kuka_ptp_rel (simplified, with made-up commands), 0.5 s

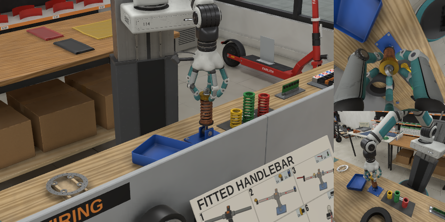R joints 0 46 79 0 55 -111, 699 0 170, 0 0 -100, -35 94 0, 57, tips 0 -37 146, 35 -11 146, 21 29 146, -22 30 146, -34 -11 146. Torso joints 818. Camera 2230 -593 878, -87 26 -42, 30 95 -2

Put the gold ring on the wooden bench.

PTP_REL {A1 -0.06, A2 -0.04, A3 0.02, A4 -0.28, A5 -0.11, A6 56.27}
GRIP(57.3)
SET_index({index_x -1.0, index_y 0.4, index_z -0.4})
SET_ring({ring_x 1.4, ring_y -1.9, ring_z -0.1})
SET_little({little_x 1.3, little_y 0.5, little_z 0.7})
